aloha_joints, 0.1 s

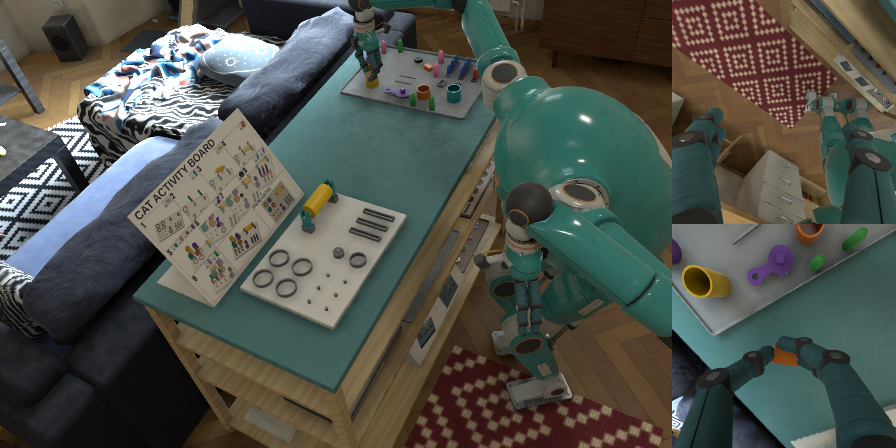R joints 112 117 -71 97 107 -100 -110, 415 -529 948, 0 -1 -100, -49 87 -1, 13, tips 0 -18 144, 12 1 144, -12 21 147. L joints 137 132 -62 136 -48 114 -46, 241 378 1007, 0 0 -100, 0 -100 0, 126, tips 0 75 145, 12 -74 147, -12 -74 147. Torso joints 331. Base. Camera 494 1008 1923, 5 -69 -72, -99 8 -14
[2.391, 2.296, -1.089, 2.370, -0.837, 1.998, -0.805, 1.00, 0.000, 0.075, 0.145, 0.012, -0.074, 0.147, -0.012, -0.074, 0.147, 1.961, 2.038, -1.239, 1.686, 1.864, -1.740, -1.926, 0.10, 0.000, -0.018, 0.144, 0.012, 0.001, 0.144, -0.012, 0.021, 0.147, 0.331, 0.000, 0.000, 0.000]

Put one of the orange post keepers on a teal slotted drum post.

[2.392, 2.296, -1.090, 2.370, -0.837, 1.997, -0.805, 1.00, 0.000, 0.075, 0.145, 0.012, -0.074, 0.147, -0.012, -0.074, 0.147, 1.967, 1.935, -1.187, 1.746, 1.879, -1.754, -1.857, 0.00, 0.000, -0.009, 0.141, 0.012, 0.000, 0.143, -0.012, 0.007, 0.142, 0.331, 0.000, 0.000, 0.000]
